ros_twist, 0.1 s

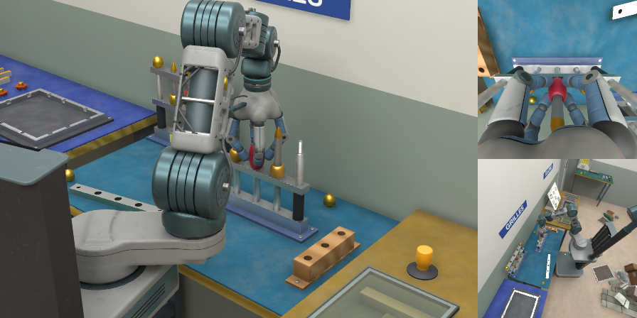R 525 -86 960, 0 0 -100, 86 51 0, 31, tips 0 -25 157, 25 0 157, 0 26 157, -25 0 157. Base. Camera -829 -721 1709, 80 40 -45, 45 -90 -1

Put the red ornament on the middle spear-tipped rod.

twist: {linear: {x: -0.001, y: 0.000, z: 0.016}, angular: {x: 0.00, y: 0.00, z: 0.00}}
gripper: {position: 0.038}
thumb: {thumb_x: 0.000, thumb_y: -0.025, thumb_z: 0.000}
index: {index_x: 0.025, index_y: 0.000, index_z: 0.001}
middle: {middle_x: 0.000, middle_y: 0.026, middle_z: 0.001}
ring: {ring_x: -0.027, ring_y: 0.000, ring_z: 0.001}
cmd_vel: {linear: {x: 0.000, y: 0.000}, angular: {z: 0.00}}
